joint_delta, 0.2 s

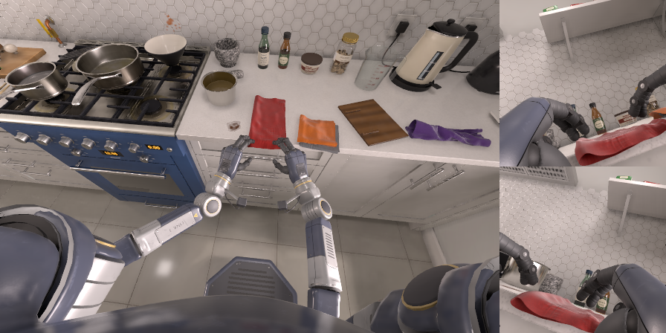R joints 49 -14 -45 89 114 -35 -109, 513 -47 429, 72 53 -44, 51 3 86, 58, tips 15 11 125, 23 84 125, 7 84 125, -10 41 65, -21 39 59. L joints 78 29 -126 90 -114 -34 154, 512 49 429, 76 -47 -44, -51 -2 -86, 56, tips 15 -12 125, 24 -83 125, 7 -84 125, -10 -40 65, -21 -39 59. Torso joints 599. Base. Head 6 57. Camera 102 8 970, 54 5 -84, 10 -100 0

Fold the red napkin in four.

R561559398428655496367502t500498500i500500500m500500500r500500500l500500499 L405498577425442451569503t500502500i500499500m500500500r500500500l500500500 B500500500
